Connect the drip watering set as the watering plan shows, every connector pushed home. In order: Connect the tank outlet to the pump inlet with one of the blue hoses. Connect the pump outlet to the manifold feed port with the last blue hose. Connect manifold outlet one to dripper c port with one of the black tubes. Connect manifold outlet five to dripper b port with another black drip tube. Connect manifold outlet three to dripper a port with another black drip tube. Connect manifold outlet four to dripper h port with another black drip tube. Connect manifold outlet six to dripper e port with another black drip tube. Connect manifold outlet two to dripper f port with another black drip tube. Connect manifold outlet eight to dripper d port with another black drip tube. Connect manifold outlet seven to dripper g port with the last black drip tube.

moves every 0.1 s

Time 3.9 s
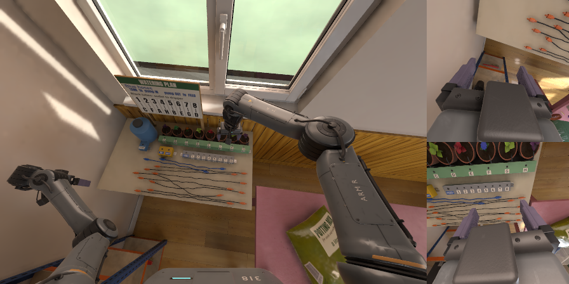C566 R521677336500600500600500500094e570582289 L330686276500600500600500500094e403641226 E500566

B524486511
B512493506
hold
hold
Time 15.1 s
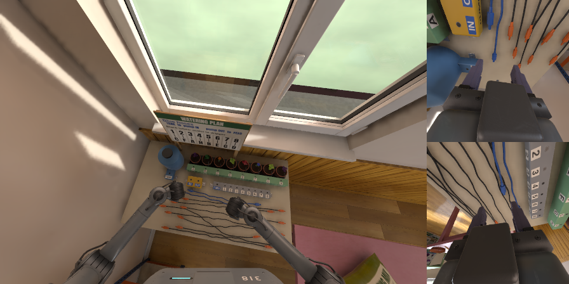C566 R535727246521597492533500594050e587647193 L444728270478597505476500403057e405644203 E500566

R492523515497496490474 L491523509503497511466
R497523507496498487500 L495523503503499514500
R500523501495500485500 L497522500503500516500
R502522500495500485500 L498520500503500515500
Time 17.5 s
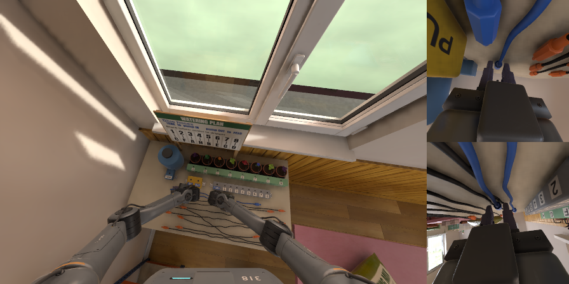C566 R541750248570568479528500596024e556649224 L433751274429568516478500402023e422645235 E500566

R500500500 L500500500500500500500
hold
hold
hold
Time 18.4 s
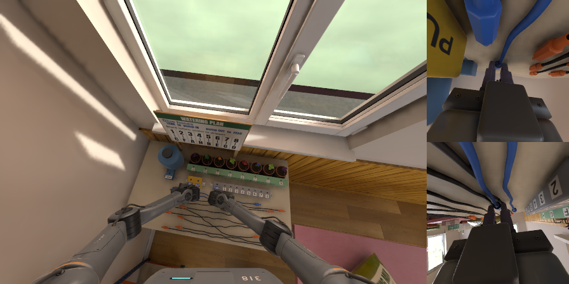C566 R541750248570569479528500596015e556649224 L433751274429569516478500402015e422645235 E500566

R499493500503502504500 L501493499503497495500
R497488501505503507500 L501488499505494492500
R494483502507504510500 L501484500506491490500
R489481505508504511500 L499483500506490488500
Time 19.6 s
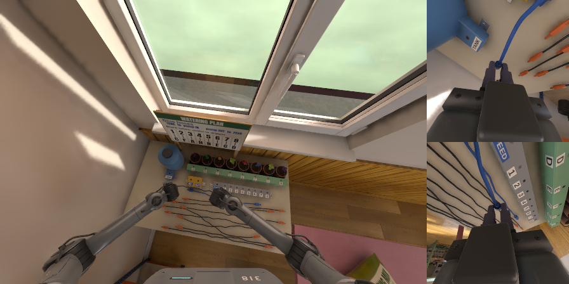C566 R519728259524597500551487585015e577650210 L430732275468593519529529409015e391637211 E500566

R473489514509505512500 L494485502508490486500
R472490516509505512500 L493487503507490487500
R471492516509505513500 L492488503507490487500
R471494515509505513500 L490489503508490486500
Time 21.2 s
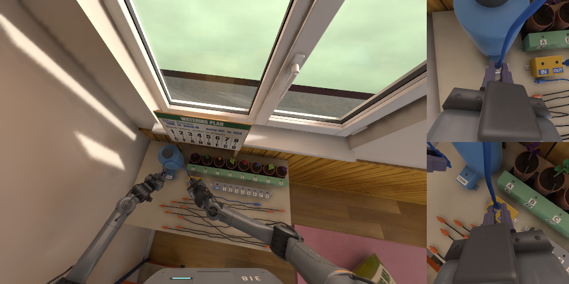C566 R467724286462577552580499560015e565650220 L424724296520578559592506461015e393636188 E500566

R486516509504502506500 L502517513505493491500
R492521505502501503500 L502523508504495494500
R496521502 L501525504502497496500
R500516500 L501520501
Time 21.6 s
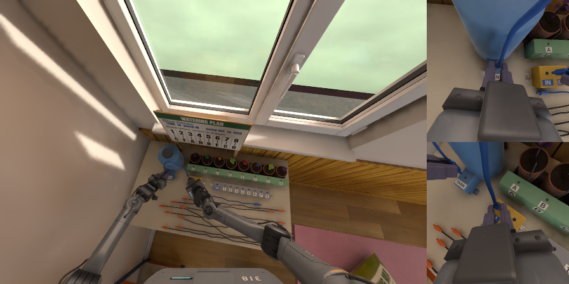C566 R464732288460573555581500558015e557650221 L425732299523573564594500467015e400641191 E500566

R501510500 L500512500
R500505500 L499505500
hold
R500500500 L500500500
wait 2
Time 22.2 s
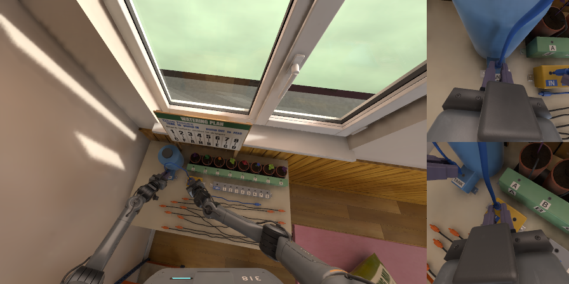C566 R464734288460573555581500558015e555650221 L425736299523573564594500467015e401641193 E500566

R500502500 L500502500
R500505500 L500505500
R500505500 L500506500
R500505500 L500505500
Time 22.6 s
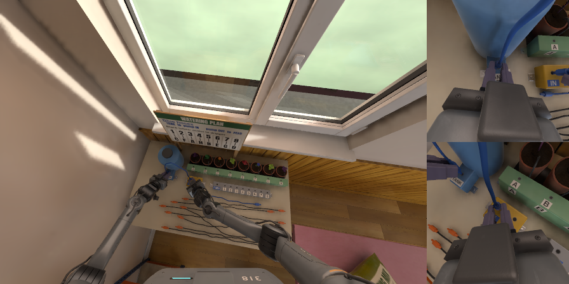C566 R464736288460574555581500558015e554650221 L425737299523573564594500467015e402642194 E500566

R501506500 L501505499
R501505499 L501505499
R501504499500500499500 L501503499499500500500
hold
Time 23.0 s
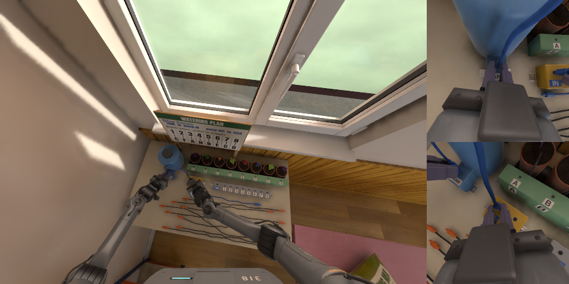C566 R464738288460573555581500558015e553650221 L425739299522573564594500467015e402642194 E500566

hold
hold
R503507498498500499500 L501507497
R504512497498500498500 L501512496498500500500
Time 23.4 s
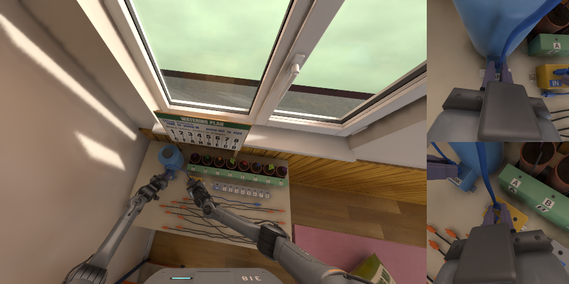C566 R464738288460574555581500558015e553650221 L425739299523573564594500467015e403642194 E500566

R506515496498499497500 L502515494496500501500
R507518495497499497500 L502517492495501501500
R509520494495500496500 L502519490495501501500
R510520492 L502521489494500502500
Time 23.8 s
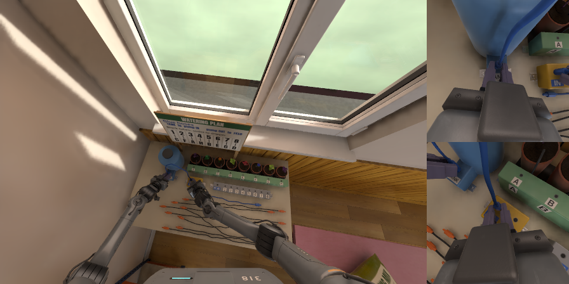C566 R464740288460573555581500559015e552650221 L425741299523573564594499466015e403643195 E500566

hold
R510519492
R507513494497500496500 L501511492496500501500
R504507497498500498500 L501506496499500500500
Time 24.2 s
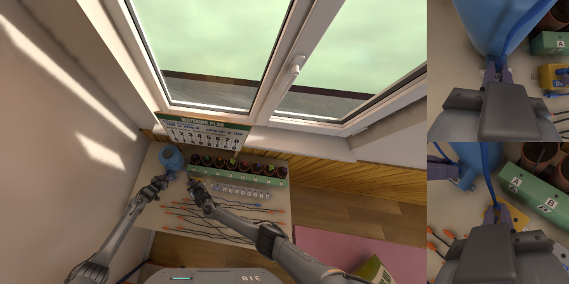C566 R464740288460573555581500559015e552650221 L425741299523573564594500467015e403643195 E500566

R502503498499501499500e499499505 L500502498500500500500
R501500499500501500500e500498504 L500499500500500500500
R500499500
R500499500500500500500 L500498501
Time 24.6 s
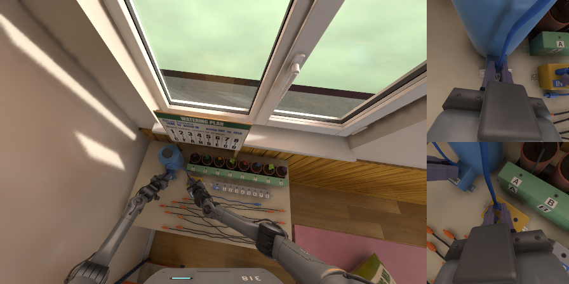C566 R464740288460573555581500558015e551649223 L425741300523573564594500467015e403643196 E500566

hold
hold
L500500500
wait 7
R500499500500500500510 L500500500500500500510
R500499500500500500508 L500500500500500500508
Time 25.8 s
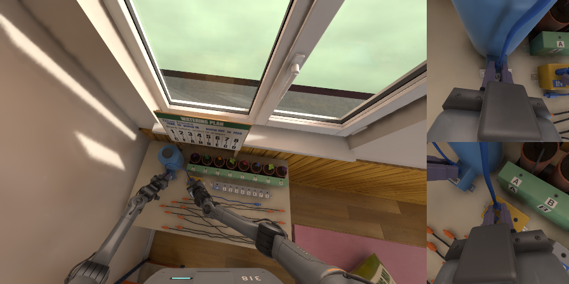C566 R464740288460573555581500558015e551649223 L425741300523573564594500467015e403643196 E500566

hold
hold
hold
hold
R501500499 L500499499
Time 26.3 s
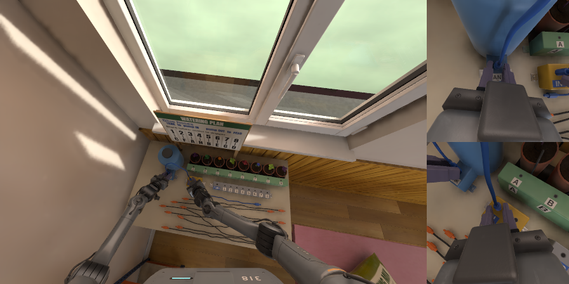C566 R464740288460573555581500558023e551649223 L425741300523573564594500467023e403643196 E500566

R502496497 L499495497
R504492495 L498489494
R506486492 L496483489500501501500
R508481489500499499500 L496478487499503502500
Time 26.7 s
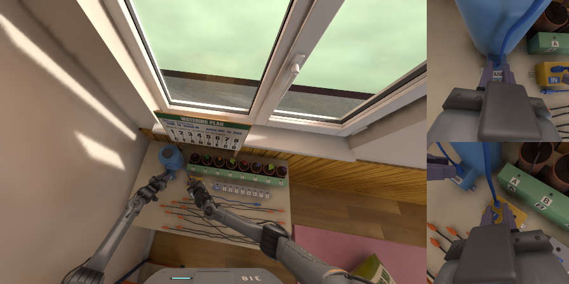C566 R466736286460573555581500558023e556650221 L424736297523573564594501466023e400641191 E500566

R510477487498497497500 L496477486498507504500
R514475487497494494500 L496477487497510507500
R521479488496493492500 L498480485495512509500
R528486488495492491500 L500484482494514509500
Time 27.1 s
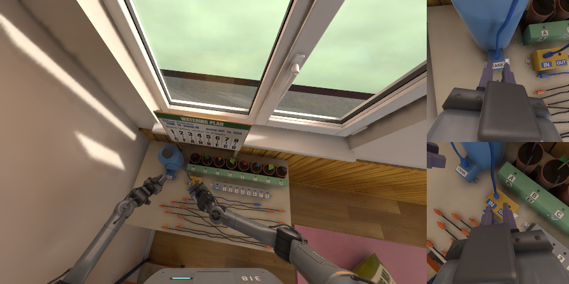C566 R472725280463579549576496564023e569650218 L423726290523579557588508453023e391634186 E500566

R534493489494491490500 L502488478495514509500
R539498490494490490500e533494501 L505492476495514510500
R541500490494491490500 L509496477494514510500
R541499491495491490500 L513498483494514509500
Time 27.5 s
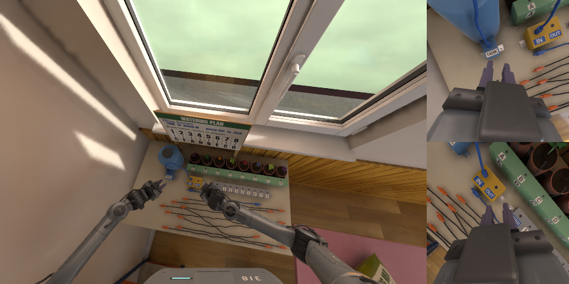C566 R489723275469588537565491575023e584648218 L425722280522587545574515434023e383627186 E500566

R540499491494491491500 L518500488494514509500
R542499491494491490500 L523501492495514509500
R542499490494491490500 L526502496495514509500
R541500490494491490500 L526503496494514510500
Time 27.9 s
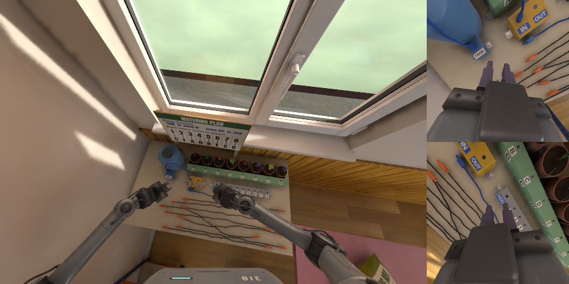C566 R507723271479594525553489584023e594645214 L434723276518593533555518419023e384630191 E500566

R541501489494491490500 L525502497494514510500
R541501488494491490500 L525502496494514510500
R541502486494491490500 L525503496494514510500
R539503485494491490500 L526504496495514509500
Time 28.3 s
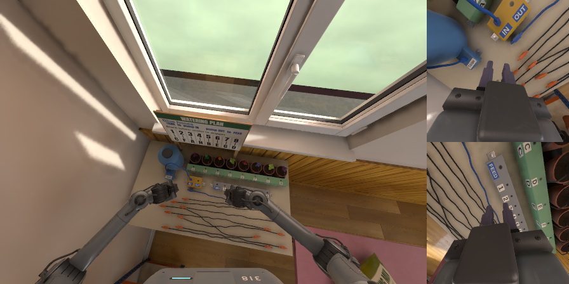C566 R526723266491598514538490592023e599643209 L446724274509597521533517407023e390636200 E500566

R540505485494491490500 L525504497495514509500
R540505485494492490500e507496496 L524505496494513510500
R540506485494492489500e507496497 L525505497494513510500
R540507486494491489500e507496497 L525504497494514509500
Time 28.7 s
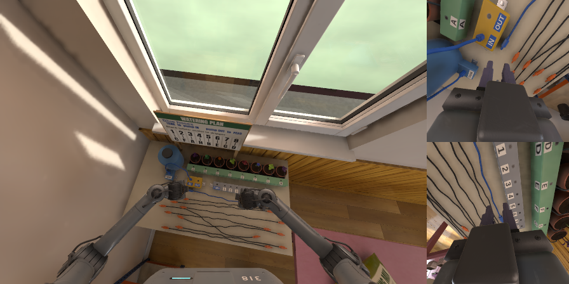C566 R541725260503600507526493596023e602641206 L455726273499599514514514402023e400642208 E500566

R539508486494491490500e507497497 L524504497494514509500
R537508488495492490500 L524505497495514510500
R530510489495493489500 L523505497495513510500
R521513492496495488500 L520506498496511511500
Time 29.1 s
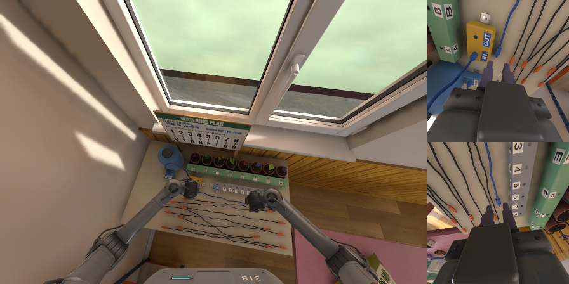C566 R560729253520598499511499599023e605640206 L467728272485599506488504401023e414647216 E500566

R510517496497498487500 L513508498498508513500
R504519499498500486500 L507511499500505515500
R501519500499500485500 L502513499502502516500
R502518500499500485500 L500514500503500516500
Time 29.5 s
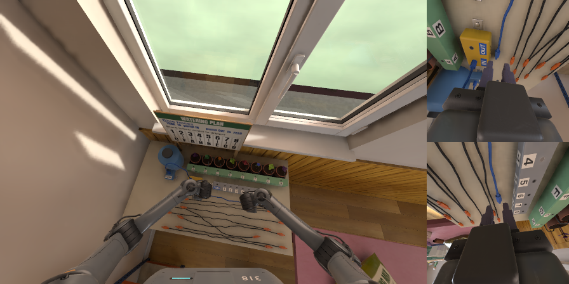C566 R563737252541591496509500600023e598643212 L471733271464593508479500402023e423648226 E500566

R501517500499500488500 L499515500503500515500
R500515500499500491500 L499513501503500512500
R500511500500500495500 L499510501502500507500
R499507500500500498500 L499507500500500503500
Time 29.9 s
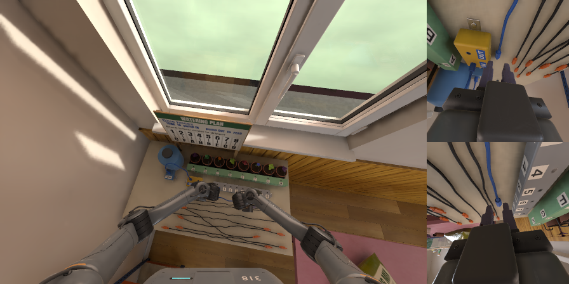C566 R563743252554584495509500600023e591645219 L471738271448584512479500402023e432647234 E500566

L500504499500500501500
R500501500
hold
hold
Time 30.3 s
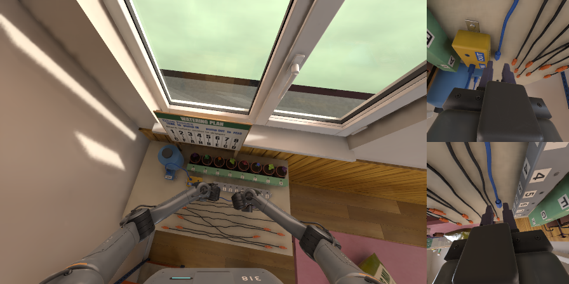C566 R563744252554584495509500600023e590645220 L471739271447584512479500402023e433647234 E500566

R503501500500500497500 L495505500502500503500
R508503499499500494500 L490511500506500506500
R511505499499500492500 L485516501509500509500
R514506499499500490500 L482519501510500511500
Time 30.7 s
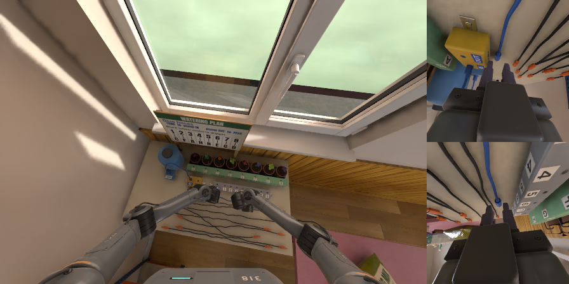C566 R566746252561579494509500600023e588646221 L467744271440578518479506402023e436646237 E500566

R514507499499500490500 L487517502508500510500
R511507499499500491500 L493512502504500507500
R506507499500500493500 L497508499499500505500
R501508500500500496500 L498506496495500504500
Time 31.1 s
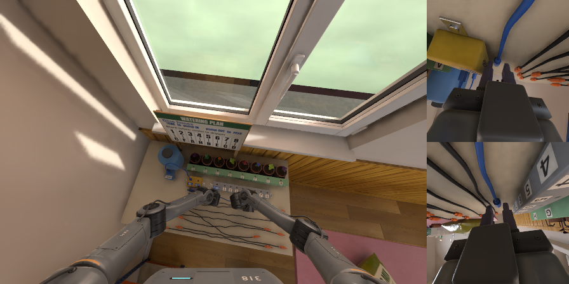C566 R571749252571570493510500600023e582647225 L463750272431568523478510403023e446645239 E500566

R501507500500500498500 L499504495493500502500
R500504501500500498500 L500503495493500501500
R500502500 L499502497495500501500
hold
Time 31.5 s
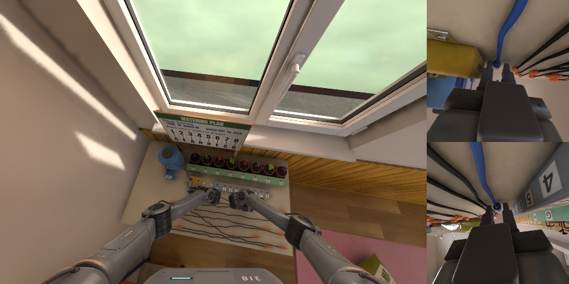C566 R571751252573568493510500600023e579647228 L462751270429568517477501403023e450644238 E500566

hold
R500500500500500500477 L500500500500500500477
hold
hold
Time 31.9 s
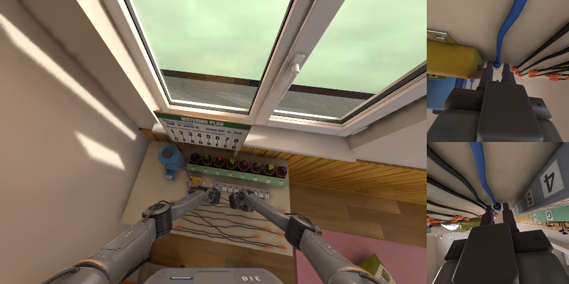C566 R571751252573568493510500600023e579647228 L462751270429568516477500403019e451644238 E500566

hold
hold
hold
hold
hold
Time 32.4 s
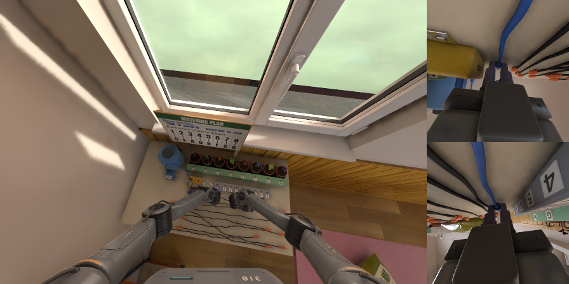C566 R571751252573568493510500600015e579647228 L462751270429568516477500403015e451644238 E500566

R499497499501501502500 L501496499501499498500
R498492499503502505500 L501492499502497495500
R497487500505504508500 L501488499503495491500
R495483502507506511500 L502484500504493487500
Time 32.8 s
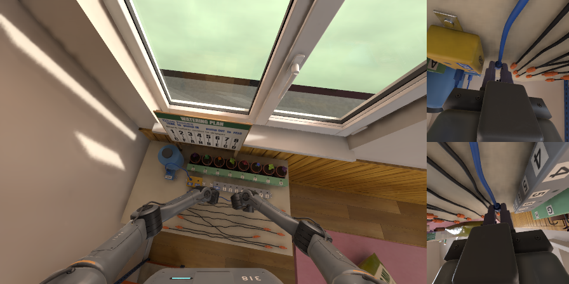C566 R571748252568573494513496599014e585646224 L463748270434573515482504402015e441645238 E500566

R490480504508507513500 L502482501505492486500
R486480506508507513500 L502483500506492485500
R483480508508507513500 L503485500506492485500
R481481508508507513500 L502487500506492485500
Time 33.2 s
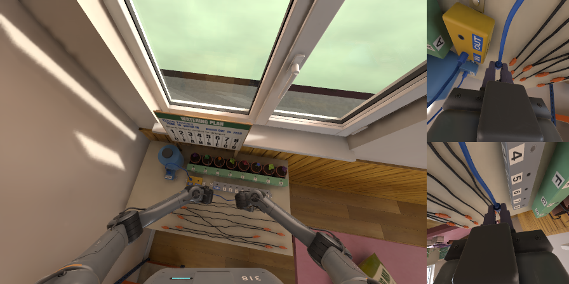C566 R565739254551586497525488596014e595644215 L464740270450585515496515401015e423646232 E500566

R481481508509508513500 L503487500506492485500
R481481509509507514500 L503487499506492485500
R480481510508507514500 L503487500505492485500
R479483510508507513500 L503486501505492485500
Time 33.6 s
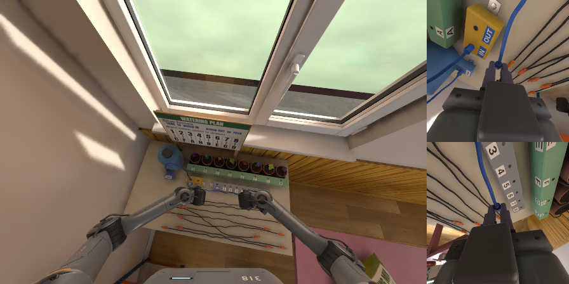C566 R556730258532595505539482590014e601642208 L465734270469593518513523404015e410644227 E500566

R476486510509507513500 L503486500506491484500
R475488512509507514500e514492508 L503486500506492484500
R474490513508507514500e513491511 L503486500506492485500
R473492513508507514500e512491513 L503486501506492485500
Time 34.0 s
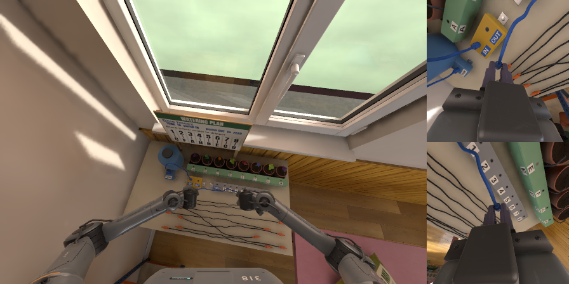C566 R544724264511598516554481582014e606639211 L467727270491597525534526410015e398639223 E500566

R472495513509507514500 L503487501506492485500
R472497513509507514500 L504488503506492485500
R473498513509507514500 L505492507505492484500
R472500513509507514500 L505496511505492484500
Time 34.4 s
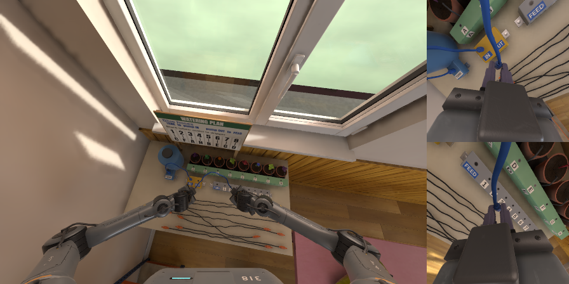C566 R531723270493595529567483572014e610636217 L468723272510594533551523417015e388633221 E500566

R472501513508507513500 L506498514506492485500
R471500513508507513500 L506500515506492485500e494496498
R472500513509507514500 L506500516506492485500e496497498
R472500513509507514500 L506500517506492485500
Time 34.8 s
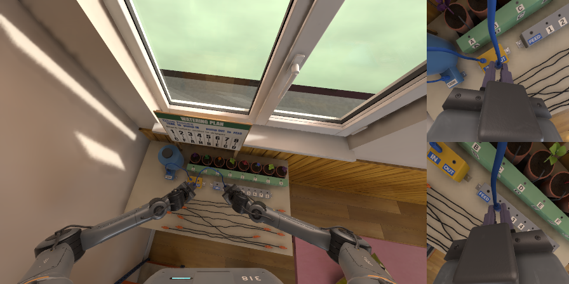C566 R518723276477588543577490562014e607638218 L471722279527586543565516426015e386631220 E500566

R474502512509508513500 L507501516506492485500
R476505512509507513500 L506502515506492485500
R482514510508506511500 L505507514505493487500
R488522507506505509500 L505514511504495490500
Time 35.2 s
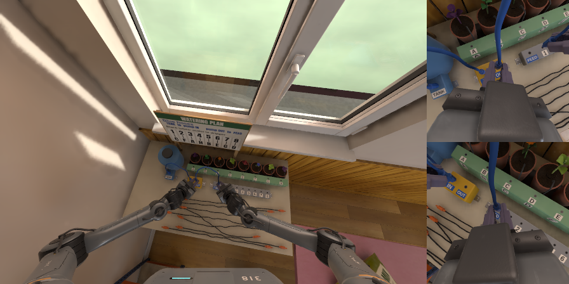C566 R509727281467576556585497553014e599642217 L474725286539575553576507435015e387633217 E500566

R493526503504503506500e483508499 L503521507502497495500
R497526502502502504500 L502523503501499498500
R500519502 L501518502
R500512499 L500512500500500500500
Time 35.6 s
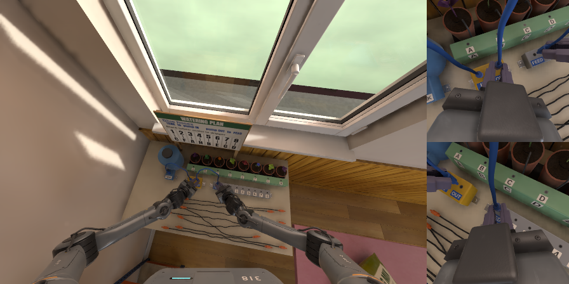C566 R508736282465573559586500551014e592645217 L475733287540573555577505437015e393637217 E500566

hold
L500501500
hold
L500500500
R500501500 L500501500
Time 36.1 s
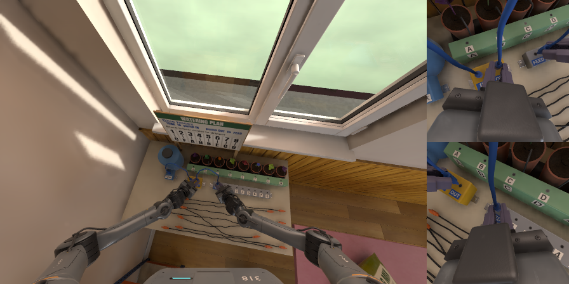C566 R508738281465573559586500551014e592645216 L475734287540573555577505437015e394638217 E500566

R500503501 L500503500
R500505501 L500506500501500500500
R500506500 L500507500
R500505499 L500506499
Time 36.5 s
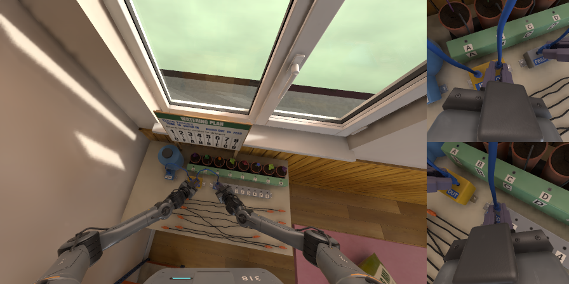C566 R508740282465573559586500551014e591646217 L475736287540573556577506437015e395639217 E500566

R500505499499500499500 L500505499499500501500
R501505499 L500505498
R501504500
L499503498
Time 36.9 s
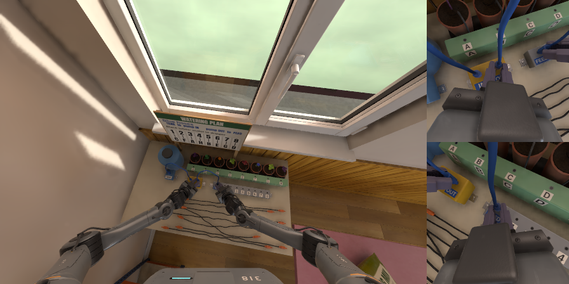C566 R508741281465574558586500551014e590646217 L475738287540573556577506437015e396639217 E500566

hold
hold
R502507498499500499500 L499507497498500501500
R502511497498499498500 L498512496498500502500
R503514496 L497514494497501502500
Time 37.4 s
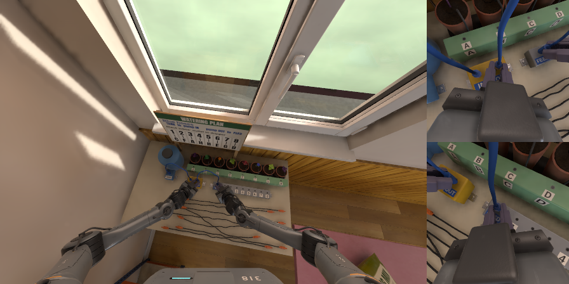C566 R508742281465574558586500552014e589646217 L475739287540573556577506437015e397640217 E500566

R504517494497500497500 L497516493496501503500
R505519493496500496500 L496518491
R506519492495499496500 L496517490496500504500
R506517492495499496500 L495518490
